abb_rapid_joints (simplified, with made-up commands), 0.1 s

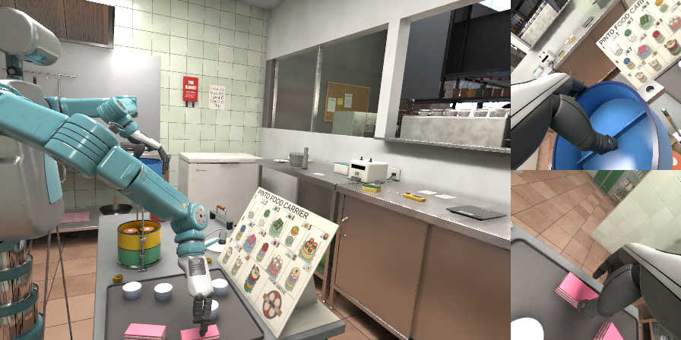R joints 83 54 -120 73 60 -72 133, 454 -533 842, 0 0 -100, -12 -99 0, 29, tips 16 17 125, 15 77 126, 7 44 74. L joints 102 2 -93 109 58 -97 106, 412 -65 1093, 5 0 -100, -100 0 -5, 65, tips 15 -6 124, 22 -85 125, 4 -85 125. Torso joints 369. Base. Camera 273 -1104 1279, 45 88 -16, 89 -45 6
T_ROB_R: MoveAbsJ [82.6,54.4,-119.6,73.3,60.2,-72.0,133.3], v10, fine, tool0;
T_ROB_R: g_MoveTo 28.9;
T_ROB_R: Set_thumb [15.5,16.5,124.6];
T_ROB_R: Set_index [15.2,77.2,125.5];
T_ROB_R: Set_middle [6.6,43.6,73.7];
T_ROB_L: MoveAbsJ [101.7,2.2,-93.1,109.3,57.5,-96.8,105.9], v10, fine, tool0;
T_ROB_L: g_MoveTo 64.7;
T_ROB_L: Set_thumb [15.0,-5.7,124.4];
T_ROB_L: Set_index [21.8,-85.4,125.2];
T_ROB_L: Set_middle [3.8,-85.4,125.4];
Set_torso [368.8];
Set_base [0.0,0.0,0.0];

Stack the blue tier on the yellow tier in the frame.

T_ROB_R: MoveAbsJ [82.7,54.4,-119.6,73.3,60.2,-72.0,133.4], v10, fine, tool0;
T_ROB_R: g_MoveTo 28.8;
T_ROB_R: Set_thumb [15.5,16.8,124.6];
T_ROB_R: Set_index [15.2,77.0,125.5];
T_ROB_R: Set_middle [6.6,43.9,73.5];
T_ROB_L: MoveAbsJ [100.5,2.2,-94.2,109.3,56.3,-96.2,106.5], v50, fine, tool0;
T_ROB_L: g_MoveTo 49.8;
T_ROB_L: Set_thumb [16.8,-35.2,121.2];
T_ROB_L: Set_index [21.1,-66.4,123.1];
T_ROB_L: Set_middle [3.9,-75.5,124.2];
Set_base [-0.2,-0.1,0.0];
